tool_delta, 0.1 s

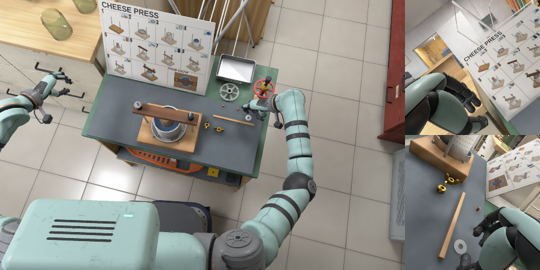R 191 1027 389, -7 99 -14, -86 1 50, 19, tips 14 17 91, 14 61 91, 5 37 62. L -455 865 435, 30 89 35, -23 42 -88, 15, tips 13 -25 104, 18 -53 105, 4 -53 105. Base. Camera 1069, 0 96 29, 100 0 0

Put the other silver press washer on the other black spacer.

R500503507500500500499t500500501i500500500m500500500 L500500500500500500501t500500500i500500500 B500500500
